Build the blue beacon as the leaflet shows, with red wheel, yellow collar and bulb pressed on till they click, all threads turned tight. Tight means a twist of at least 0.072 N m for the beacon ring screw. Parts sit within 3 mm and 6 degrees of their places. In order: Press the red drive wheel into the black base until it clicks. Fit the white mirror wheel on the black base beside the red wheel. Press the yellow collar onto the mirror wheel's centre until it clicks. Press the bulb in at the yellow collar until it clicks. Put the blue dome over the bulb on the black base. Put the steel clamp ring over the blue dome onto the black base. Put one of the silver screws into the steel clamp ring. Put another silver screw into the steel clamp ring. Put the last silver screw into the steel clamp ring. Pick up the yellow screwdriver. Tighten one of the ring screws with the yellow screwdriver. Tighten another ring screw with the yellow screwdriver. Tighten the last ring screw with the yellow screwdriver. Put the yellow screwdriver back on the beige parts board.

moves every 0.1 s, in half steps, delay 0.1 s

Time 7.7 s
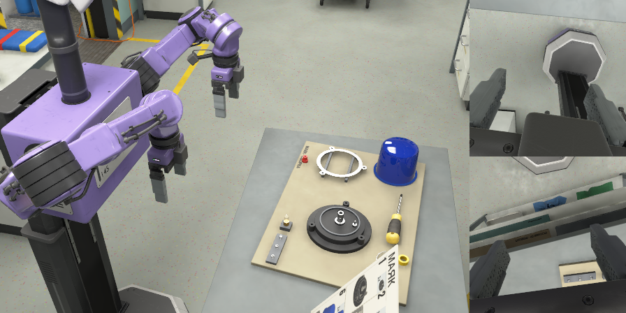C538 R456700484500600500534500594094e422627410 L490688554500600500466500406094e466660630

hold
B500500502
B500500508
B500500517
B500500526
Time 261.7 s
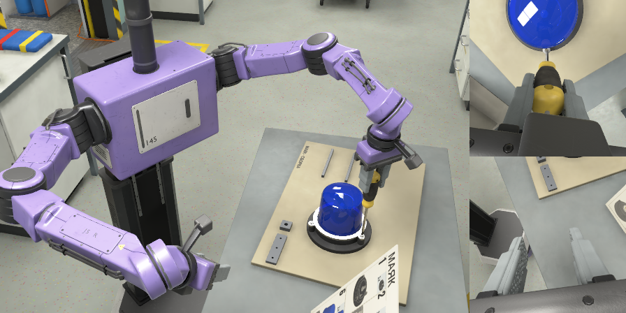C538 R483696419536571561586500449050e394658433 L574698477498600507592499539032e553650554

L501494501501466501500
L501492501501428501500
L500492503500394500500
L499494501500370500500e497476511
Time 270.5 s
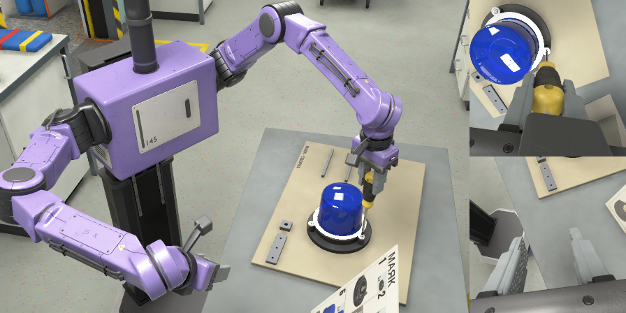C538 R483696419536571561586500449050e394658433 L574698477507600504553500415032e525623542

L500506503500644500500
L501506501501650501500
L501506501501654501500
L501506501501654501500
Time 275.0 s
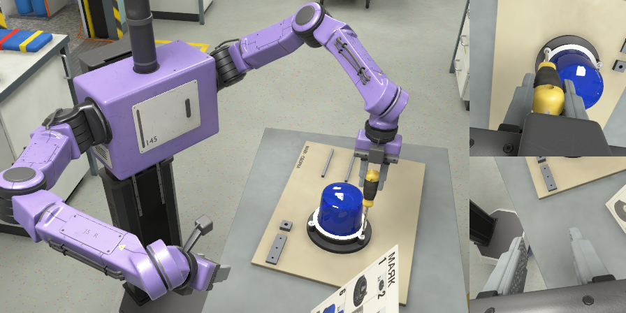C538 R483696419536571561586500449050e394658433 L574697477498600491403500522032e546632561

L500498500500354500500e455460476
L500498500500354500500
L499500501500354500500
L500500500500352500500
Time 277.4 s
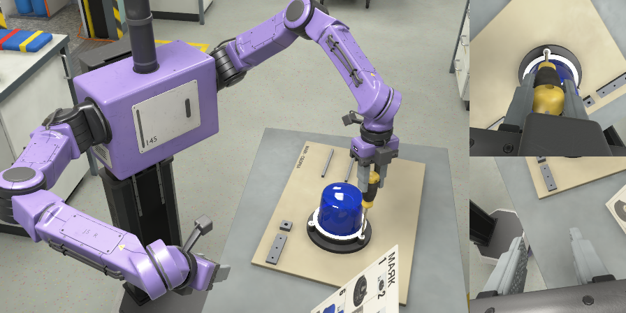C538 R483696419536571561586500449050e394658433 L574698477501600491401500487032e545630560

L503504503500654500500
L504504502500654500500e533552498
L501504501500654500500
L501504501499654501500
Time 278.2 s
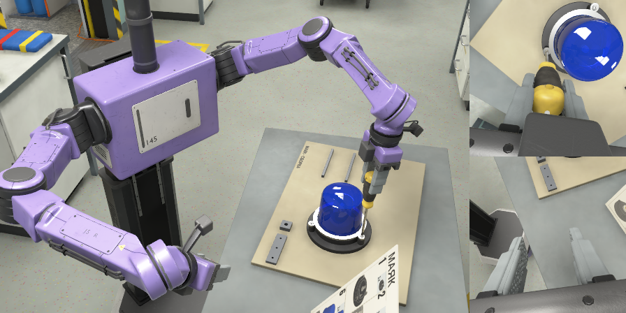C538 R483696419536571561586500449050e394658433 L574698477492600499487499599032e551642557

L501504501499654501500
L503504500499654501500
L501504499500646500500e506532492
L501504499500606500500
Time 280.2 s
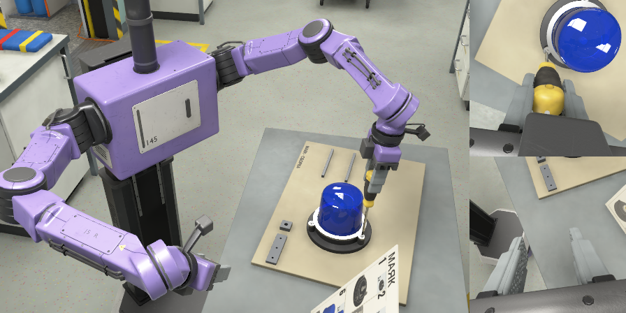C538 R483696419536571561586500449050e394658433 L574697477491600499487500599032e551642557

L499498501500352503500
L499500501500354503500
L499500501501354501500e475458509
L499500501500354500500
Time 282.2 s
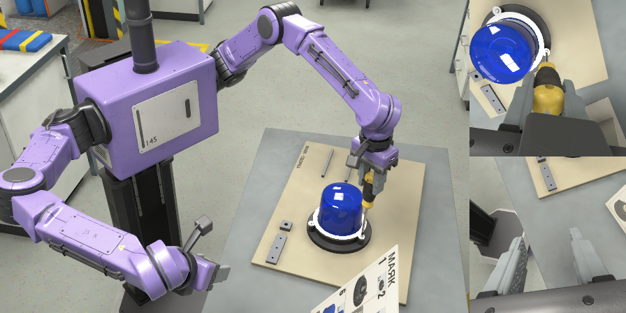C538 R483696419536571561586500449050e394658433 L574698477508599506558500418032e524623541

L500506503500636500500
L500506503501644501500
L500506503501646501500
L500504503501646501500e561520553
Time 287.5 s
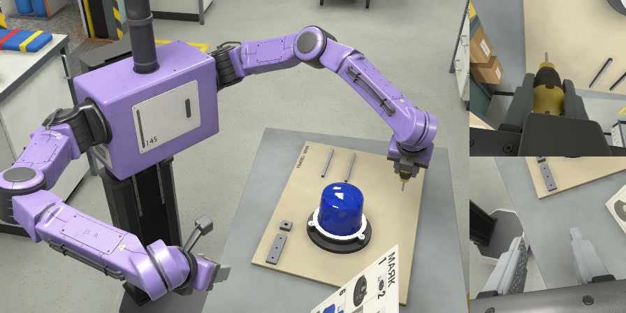C538 R483696419536571561586500449050e394658433 L603708503518589542408500540031e547644548

L500512503500498500500
hold
hold
hold
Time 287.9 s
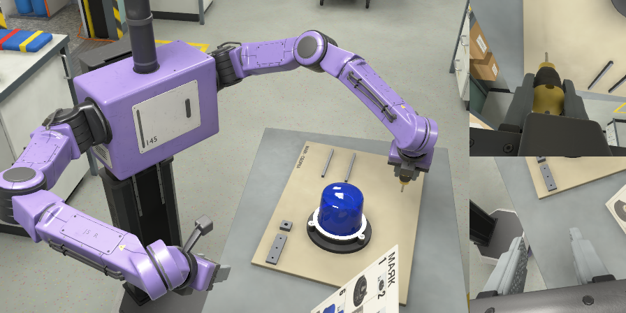C538 R483696419536571561586500449050e394658433 L604711504518588543408500538031e547645548

L500508500500500500506
L499516499
L499522499e506514500
L497524497500500500506
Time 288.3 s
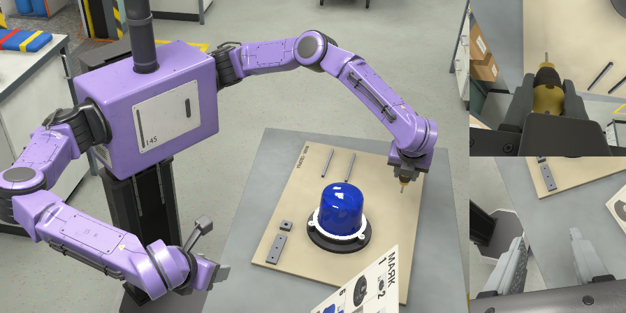C538 R483696419536571561586500449050e394658433 L604712503518588543407500538032e548645547

L494526487496500501500
L489528475490500504500
L485538465484500506500
L485546457478500509500
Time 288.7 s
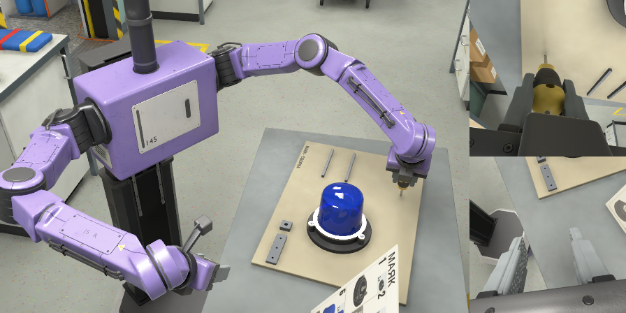C538 R483696419536571561586500449050e394658433 L602716501517589541408500538032e548648547

L481552455475498511506
L483556457475498511500
L482558459475500511500
L484560461475500511500
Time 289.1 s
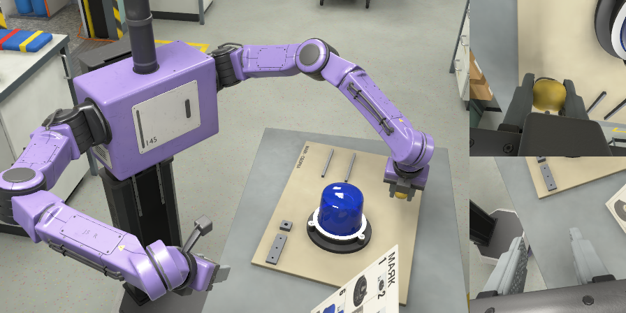C538 R483696419536571561586500449050e394658433 L600723495513594532407500538032e549651546

L486562464474500510500
L488564468474500510500
L489564472474500510500
L489564475477500510500
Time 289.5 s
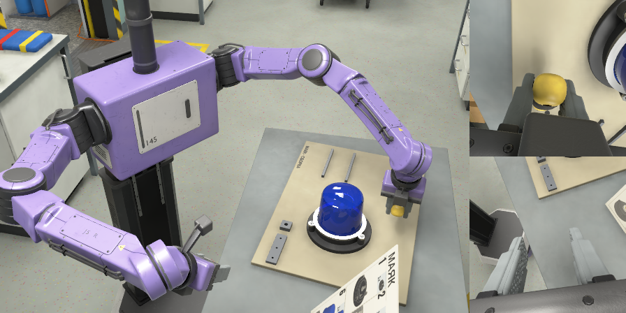C538 R483696419536571561586500449050e394658433 L598732489508598519407500538032e550655546

L494556481480500507500
L495548486483500508500
L496538490484500506500
L496534493486500505500e515520516
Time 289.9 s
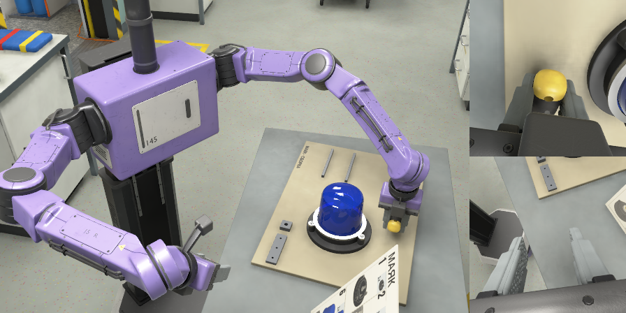C538 R483696419536571561586500449050e394658433 L596741486503600508407500538032e552659548

L497530494488500505500
L499526496490500504500
L500518497
hold
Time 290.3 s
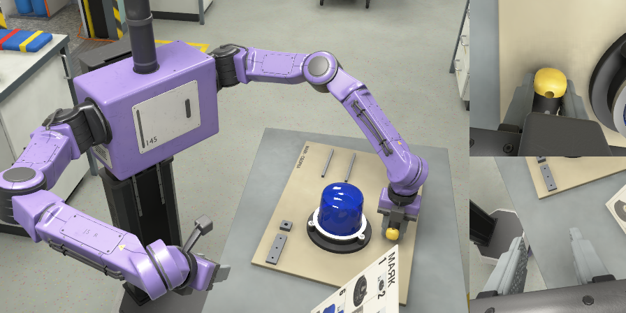C538 R483696419536571561586500449050e394658433 L596747484500600502407500538032e554662550

hold
hold
hold
L500500500499500501517
hold
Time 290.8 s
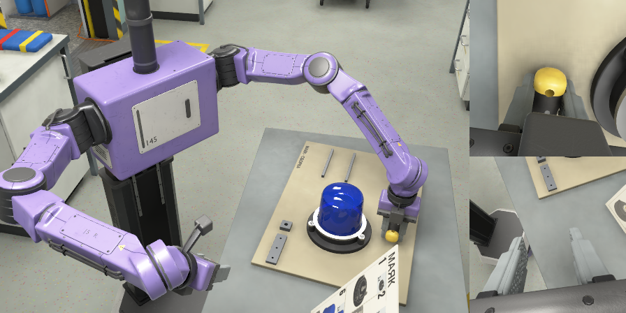C538 R483696419536571561586500449050e394658433 L596748484500600501407500538032e554662550

hold
hold
L499490499
L499470499
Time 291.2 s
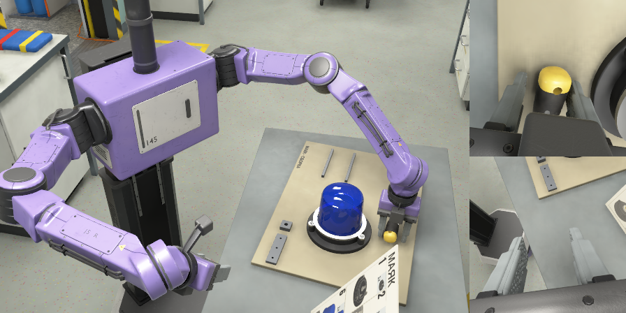C538 R483696419536571561586500449050e394658433 L596748484500600500407500538049e554662550

L500438500
L500406500
L499388501
L499384501
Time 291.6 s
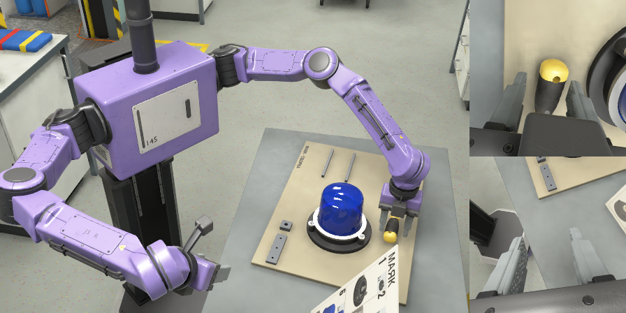C538 R483696419536571561586500449050e394658433 L596740484500600500407500538049e554658552

L499398501
L499424501
L501452501
L501476501
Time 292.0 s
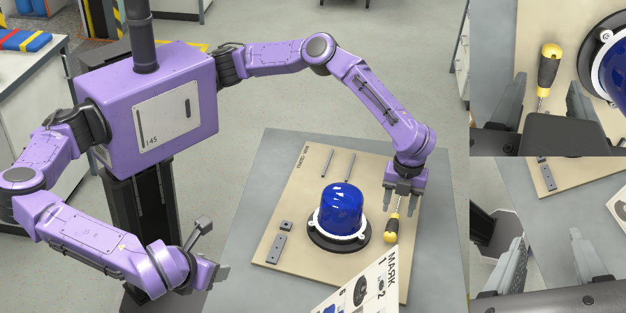C538 R483696419536571561586500449050e394658433 L596723484500600500407500538049e553650554

hold
hold
hold
hold
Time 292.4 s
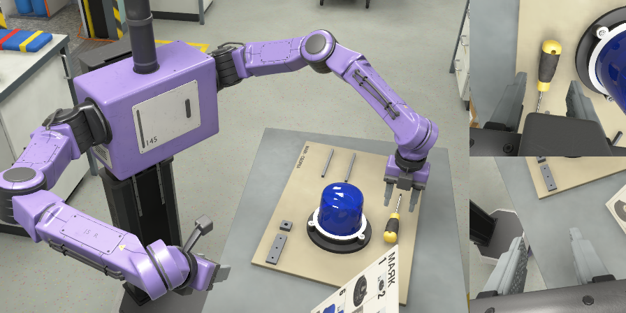C538 R483696419536571561586500449050e394658433 L596720484500600500407500538049e552649554

hold
hold
hold
hold
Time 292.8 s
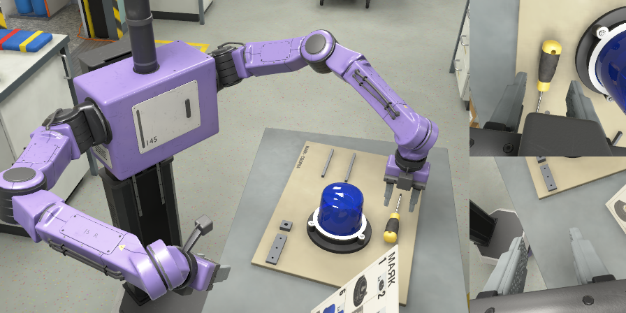C538 R483696419536571561586500449050e394658433 L596720484500600500407500538049e552649554

hold
hold
hold
hold
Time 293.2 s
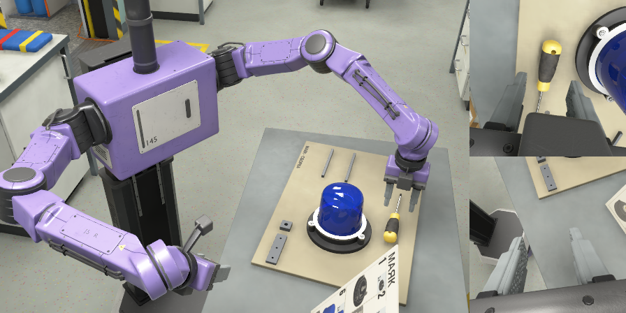C538 R483696419536571561586500449050e394658433 L596720484500600500407500538049e552649554

done
